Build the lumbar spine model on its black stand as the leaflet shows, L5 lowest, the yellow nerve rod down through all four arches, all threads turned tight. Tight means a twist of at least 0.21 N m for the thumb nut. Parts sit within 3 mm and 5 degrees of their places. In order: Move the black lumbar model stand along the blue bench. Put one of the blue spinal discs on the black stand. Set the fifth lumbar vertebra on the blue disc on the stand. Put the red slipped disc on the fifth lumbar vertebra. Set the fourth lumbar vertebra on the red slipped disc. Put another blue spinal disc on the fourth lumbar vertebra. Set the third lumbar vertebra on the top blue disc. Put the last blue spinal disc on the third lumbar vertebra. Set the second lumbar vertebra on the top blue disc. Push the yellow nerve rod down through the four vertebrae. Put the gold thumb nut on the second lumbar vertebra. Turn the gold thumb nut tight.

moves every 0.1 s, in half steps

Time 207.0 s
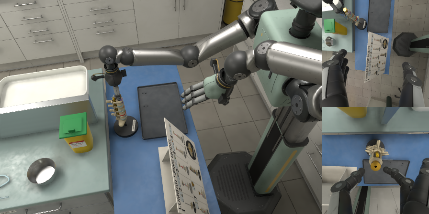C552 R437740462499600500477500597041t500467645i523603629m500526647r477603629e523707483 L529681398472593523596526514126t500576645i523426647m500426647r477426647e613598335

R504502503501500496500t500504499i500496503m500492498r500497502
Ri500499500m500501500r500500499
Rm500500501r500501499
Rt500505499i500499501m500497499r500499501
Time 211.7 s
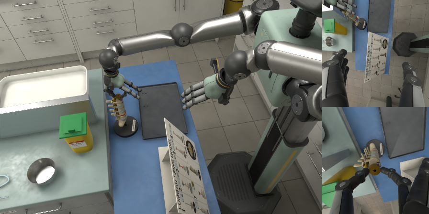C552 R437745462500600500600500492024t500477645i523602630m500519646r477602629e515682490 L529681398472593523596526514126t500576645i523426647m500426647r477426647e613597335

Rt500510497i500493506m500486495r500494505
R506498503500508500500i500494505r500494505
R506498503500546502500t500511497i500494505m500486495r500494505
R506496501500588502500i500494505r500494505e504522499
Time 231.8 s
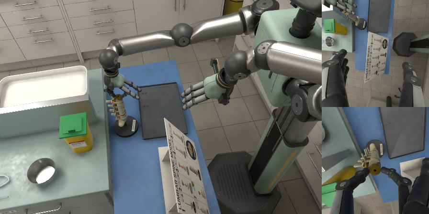C552 R437745462500600500600500492025t500477645i523602629m500520646r477600631e515682490 L529681398472593523596526514126t500576645i523426647m500426647r477426647e613598335

Rt500509497i500494505m500488496r500497502
Rt500510497i500494505m500486495r500495504
R506498501500526500500t500511497i500494505m500486495r500495504
R506498501500570500500i500494505m500486495r500496503e505522497
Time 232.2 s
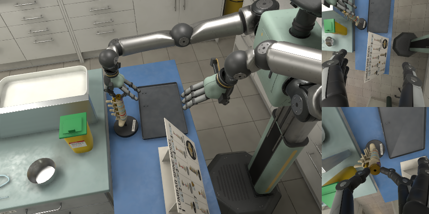C552 R437745462500600500599500485022t500479644i523596634m500518646r477592638e515682490 L529681398472593523596526514126t500576645i523426647m500426647r477426647e613598335

R506498501500600502500i500493505
R506500501500608502500i500493504m500486495r500498501
R506500501502612500500t500510497i500493504r500498501
R504500501502610500500i500493504
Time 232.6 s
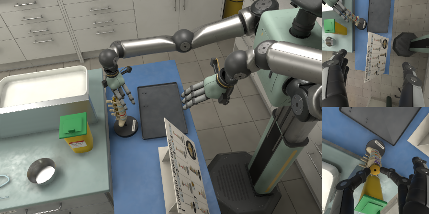C552 R437745462500600500558500419021t500479644i523587640m500518646r477589640e516690488 L529681398472593523596526514126t500576645i523426647m500426647r477426647e613598335

R504500501500610502500i500493504r500496502
R506500501500612502500t500507498i500493503m500490497
R504500501502612500500t500506498i500497501m500492497
R504500501502610500500t500505499i500503498m500494499
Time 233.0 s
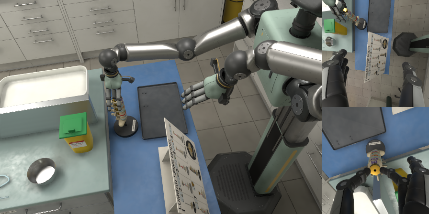C552 R437745462500600500479500402021t500479645i523580644m500518646r477586642e520698485 L529681398472593523596526514126t500576645i523426647m500426647r477426647e613598335

R504500501502610502500i500507496r500502499
R504500501502612502500i500508496m500494498r500503498
R504500501502612502500
R504500503500608502500i500504498m500493498r500503498
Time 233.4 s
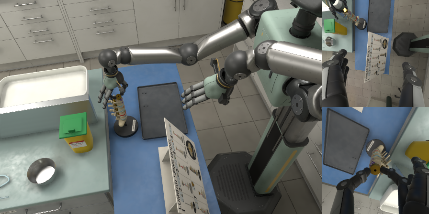C552 R437745462500600500413500450021t500480645i523588640m500519646r477588640e522704483 L529681398472593523596526514126t500576645i523426647m500426647r477426647e613598335

R504502503500612500500
R504500503502612500500
R504500503502610500500t500503499m500492497
R506502503502610500500m500491497
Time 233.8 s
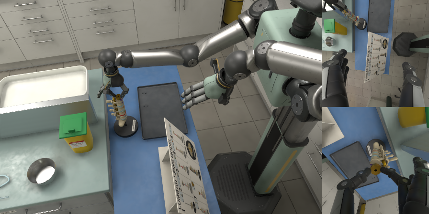C552 R436745462500600500405500531021t500481645i523589639m500519646r477589639e523706483 L529681398472593523596526514126t500576645i523426647m500426647r477426647e613598335

R506502503502612500500
R505500505502612500500
R505500505502612500500
R506500503502610500500
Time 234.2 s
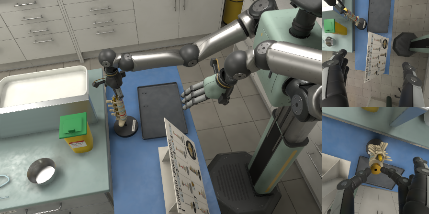C552 R436745462500600499460501591021t500481644i523590639m500520646r477590639e523704482 L529681398472593523596526514126t500576645i523426647m500426647r477426647e613598335

R506500503502610500500
R508500503502612500500
R508500501502612500500r500501499
R506502501502610498500i500501499
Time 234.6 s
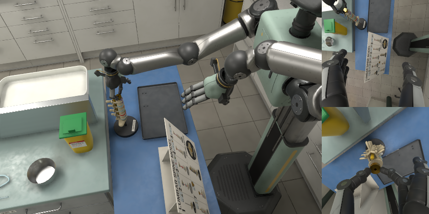C552 R437745462499600499541501591020t500481644i523590639m500518646r477590639e521699480 L529681398472593523596526514126t500576645i523426647m500426647r477426647e613598335

R506500501502610498500
R506500501502612498500e494454477
R506500501502612500500
R506500503502610500500
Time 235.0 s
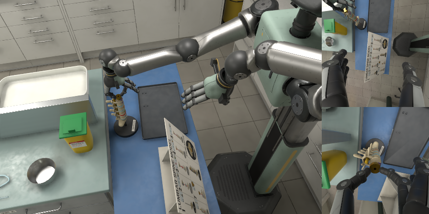C552 R437744462500600499595501531018t500480644i523590638m500516645r477590638e520690475 L529681398472593523596526514126t500576645i523426647m500426647r477426647e613598335

R506502503502612500500m500495499
R506502503502612498500t500505499
R505502505500584498500
R505502505500542500500i500500501
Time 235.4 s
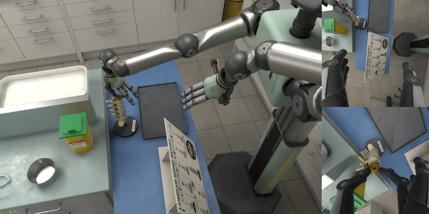C552 R437744462500600500590500456016t500480645i523590638m500514645r477590638e519682473 L529681398472593523596526514126t500576645i523426647m500426647r477426647e613598335

Rt500506498i500498501m500495499r500498501
Rt500506498i500494503m500494498r500495503
Rt500505499i500494503m500496499r500494503
Rt500503499i500499501m500498499r500498502
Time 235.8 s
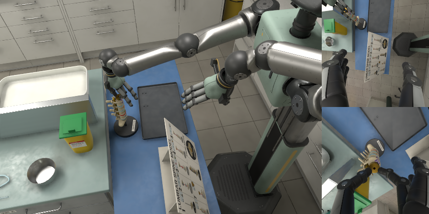C552 R437744462499600500587500451013t500483644i523586641m500513645r477586641e519682472 L529681398472593523596526514126t500576645i523426647m500426647r477426647e613598335

Rt500497501i500507496m500504501r500507496
Rt500491501i500514491m500510502r500514491
Rt500489501i500515489m500512502r500513491
Rt500488501m500510501r500510492
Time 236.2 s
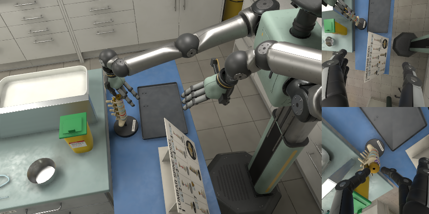C552 R437745462500600500587500452028t500477644i523600632m500523646r477599632e519682472 L529681398472593523596526514126t500576645i523426647m500426647r477426647e613598335

Rt500490501m500505500
Rt500494501m500502500
Rt500499500
Rt500501500
R506494503t500502500
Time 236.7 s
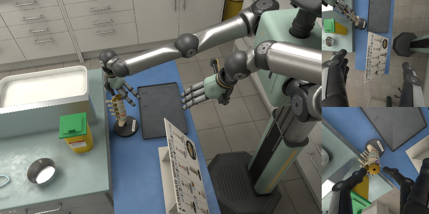C552 R437745462500600500588500452037t500471645i523603629m500526646r477602630e519682473 L529681398472593523596526514126t500576645i523426647m500426647r477426647e613598335

R506494503500476500500
R505496505500432500500e501514504
R505498505500404500500
R505498505498392500500e502530511
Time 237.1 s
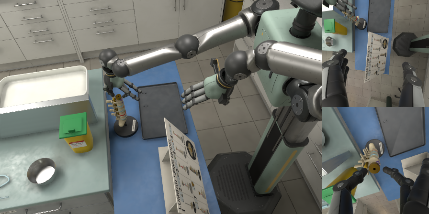C552 R437744462500600500600500493036t500472645i523603629m500526646r477602629e519684473 L529681398472593523596526514126t500576645i523426647m500426647r477426647e613597335

R503498505498392500500
R505500505500392500500
R506498503498392500500e505542519
R506498503498394500500
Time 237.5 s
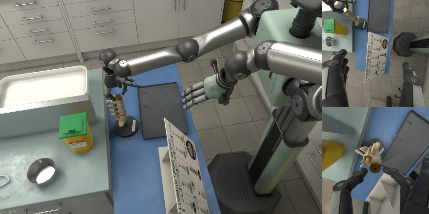C552 R437744462500600500573500568036t500472645i523603629m500526646r477602629e520693477 L529681398472593523596526514126t500576645i523426647m500426647r477426647e613597335

R503498505498394500500
R503498505498392500500
R503498505498396500500
R504498503498396500500
